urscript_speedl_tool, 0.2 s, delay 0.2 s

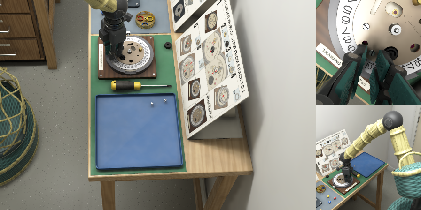R -67 1339 1049, -2 100 -1, 54 0 -84, 17. Camera 1396, 6 85 53, 100 -7 0

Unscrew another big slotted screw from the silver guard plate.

speedl(in_tool([0.008, -0.034, 0.006, 0.04, 0.00, 2.06]), a=5)
rq_move(216)
